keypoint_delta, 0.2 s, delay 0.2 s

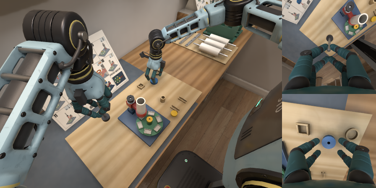R 55 554 547, 0 100 0, 56 0 83, 45, tips 18 -31 131, 19 31 131, -19 31 131, -19 -31 131. L -135 333 206, -1 100 -1, 100 1 8, 2, tips 19 9 130, 19 -9 131, -19 -5 130, -19 5 130. Base. Camera 608, -3 79 61, 100 3 0

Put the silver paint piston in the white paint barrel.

R500500500497499497502499504t500501500i500500500m500501500r500500500 L564487546497500497506501502t500485493i500524487m500520488r500480488 B500500500
